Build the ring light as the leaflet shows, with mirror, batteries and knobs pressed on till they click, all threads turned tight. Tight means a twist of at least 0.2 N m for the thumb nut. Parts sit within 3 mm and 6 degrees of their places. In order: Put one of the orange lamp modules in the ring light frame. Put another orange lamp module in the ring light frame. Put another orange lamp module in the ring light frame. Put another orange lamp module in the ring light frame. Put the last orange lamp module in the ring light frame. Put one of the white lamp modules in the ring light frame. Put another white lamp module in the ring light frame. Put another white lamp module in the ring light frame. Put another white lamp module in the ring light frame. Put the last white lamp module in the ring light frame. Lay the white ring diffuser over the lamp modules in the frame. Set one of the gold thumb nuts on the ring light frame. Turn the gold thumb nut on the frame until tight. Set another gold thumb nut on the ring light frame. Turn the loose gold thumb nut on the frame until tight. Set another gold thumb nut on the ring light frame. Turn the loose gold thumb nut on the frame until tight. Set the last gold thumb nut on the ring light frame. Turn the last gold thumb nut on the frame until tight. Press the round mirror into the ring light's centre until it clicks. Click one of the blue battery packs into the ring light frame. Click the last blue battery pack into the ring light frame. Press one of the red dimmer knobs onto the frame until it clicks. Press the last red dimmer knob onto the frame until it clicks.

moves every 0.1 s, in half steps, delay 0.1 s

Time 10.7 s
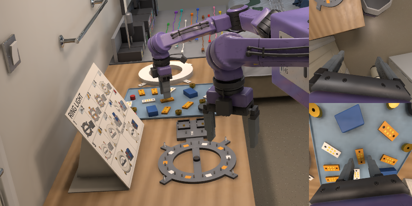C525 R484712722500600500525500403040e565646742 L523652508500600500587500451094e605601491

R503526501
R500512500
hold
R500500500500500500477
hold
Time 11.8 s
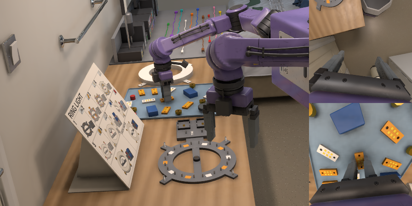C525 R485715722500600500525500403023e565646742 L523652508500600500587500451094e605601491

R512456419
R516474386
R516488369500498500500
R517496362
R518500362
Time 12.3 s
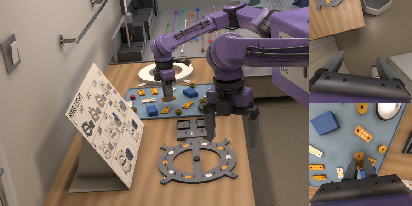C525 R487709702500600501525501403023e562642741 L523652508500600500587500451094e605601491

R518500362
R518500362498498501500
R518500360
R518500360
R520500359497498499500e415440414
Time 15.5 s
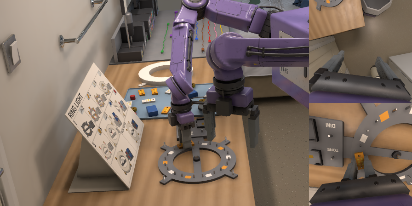C525 R498717625500600500529500404023e518615691 L523652508500600500587500451094e605601491

hold
hold
hold
R501496502
R501480502500498500500
R500460506500494500500
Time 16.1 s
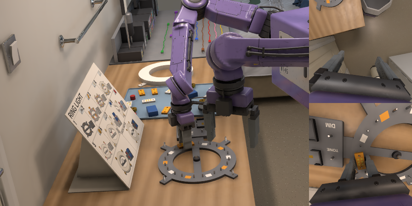C525 R498717625500600500529500404033e518615691 L523652508500600500587500451094e605601491

R494448533500482500500e522486548
R487450565500470500500e533492577
R483466598500462500500e541512600
R481484616500458500503e549522606
R479496624502456499500e555530606
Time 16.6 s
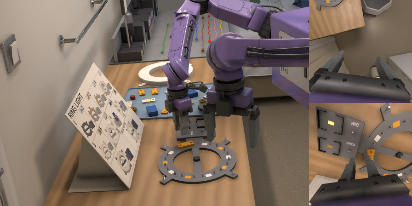C525 R496708636500600500545500411033e523613702 L523652508500600500587500451094e605601491

R477500625502456499500e559538599
R477500625502454499500
R478502627502456499500
R478502627502454499500
R478502627502456499500
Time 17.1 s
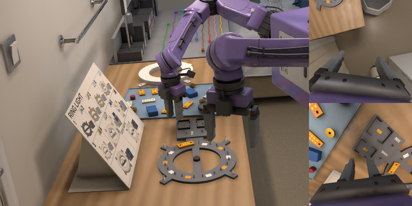C525 R490707665500600500574500433036e539623727 L523652508500600500587500451094e605601491

R478502627500456500500
R478500627501456502500
R479502624503456501500
R479504616503458501500
R483506596502466499500
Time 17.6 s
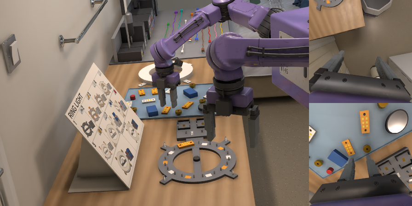C525 R486707689500600499590500457036e551631737 L523652508500600500587500451094e605601491

R486510574502474499500
R491512545
R497514522
R500512506
R500508500
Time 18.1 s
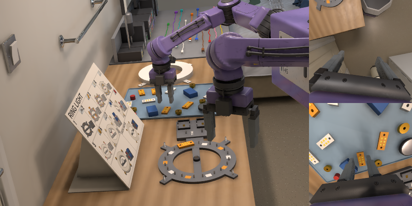C525 R484710701500600500596500471036e556636739 L523652508500600500587500451094e605601491

hold
hold
hold
R500516500
R500530500
R502540499
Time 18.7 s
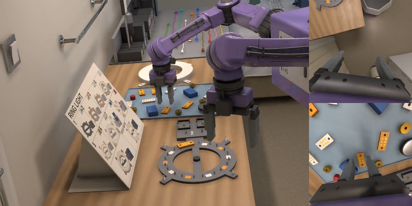C525 R484711701500600500596500471036e555636739 L523652508500600500587500451094e605601491

R500538500
R502526499
hold
hold
R500500500500500500481
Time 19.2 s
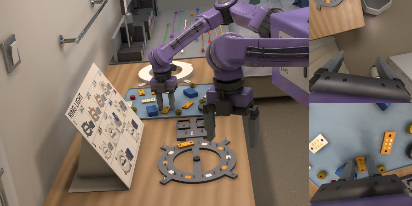C525 R484717701500600500596500471036e554635738 L523652508500600500587500451094e605601491

hold
hold
hold
R500496500
R502478499500498500493
R504458492500494500504
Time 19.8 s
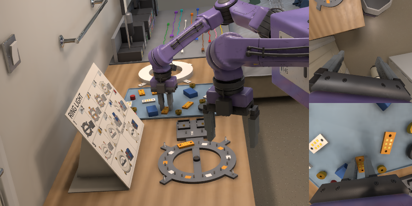C525 R484717701500600500596500471023e554635738 L523652508500600500587500451094e605601491

R516450465500484500500
R531454433500476500500
R545470404500468500500
R552486389500466500500e475484489
R556496381500464500500
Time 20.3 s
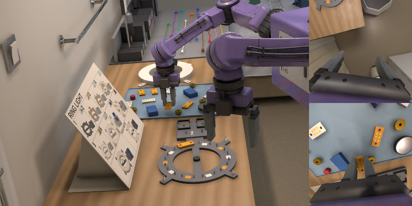C525 R488709692500600500598500482023e555635739 L523652508500600500587500451094e605601491

R558500380499464498500
R558500380497464499500
R557500378497466499500
R557500378498466501500
R557500378498464501500e429458435
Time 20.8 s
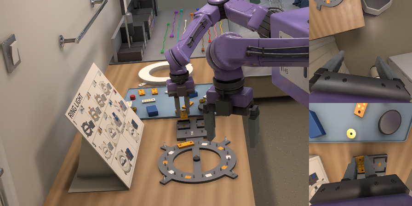C525 R500709667500600501600500509023e545628733 L523652508500600500587500451094e605601491

R557500378497464499500e427462425
R557500378497464499500e426466413
R556500379499464498500e426468402
R557500378500464500500e430474394
R556502381498466501500
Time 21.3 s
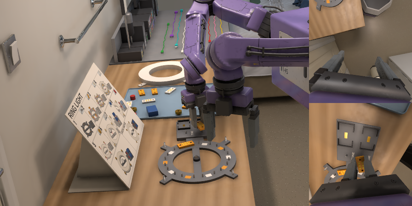C525 R512708641500600501594500534023e529619715 L523652508500600500587500451094e605601491

R552504389498468501500
R544508408497472499500
R532514431497478499500
R518516458
R507516481
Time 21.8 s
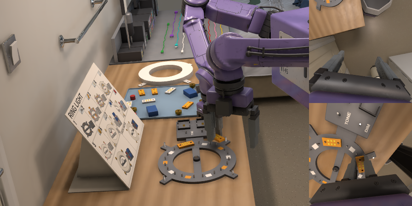C525 R523710620500600501584500555023e519615694 L523652508500600500587500451094e605601491

R500512494e494514496
R500508500
R500504500
hold
hold
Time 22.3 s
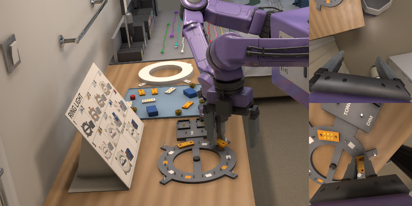C525 R524712617500600500583500556023e517617691 L523652508500600500587500451094e605601491

R500502500
R502506499
R502510499
R502514499
R503514501
R501514502
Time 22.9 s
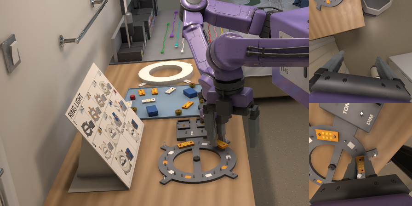C525 R524714617500600500583500556023e517618690 L523652508500600500587500451094e605601491

R500514500
R500514500
R500510500
R500506500
hold
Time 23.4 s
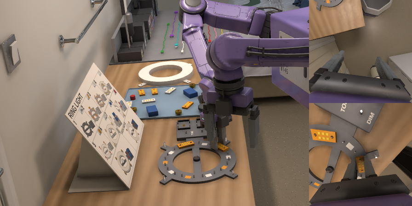C525 R524717617500600500583500556023e516619690 L523652508500600500587500451094e605601491

hold
hold
R500502500500502500510
hold
R500502500
hold
